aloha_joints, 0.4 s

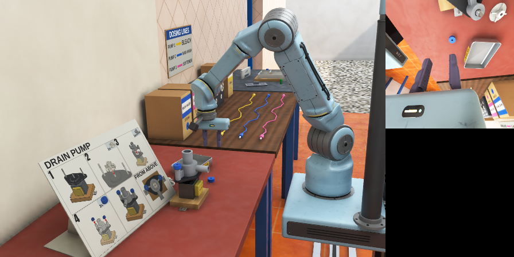R joints -48 26 -54 120 14 56 49, 465 37 170, 1 0 -100, 100 5 1, 36. Torso joints 545. Base. Camera 51 1283 643, 33 -89 -30, -94 -33 -5
[-0.833, 0.446, -0.945, 2.092, 0.238, 0.973, 0.854, 0.50, 0.545, 0.000, 0.000, 0.000]

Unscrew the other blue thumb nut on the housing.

[-1.178, 0.497, -1.291, 1.959, 0.187, 1.289, 1.585, 0.50, 0.546, 0.000, 0.000, 0.000]
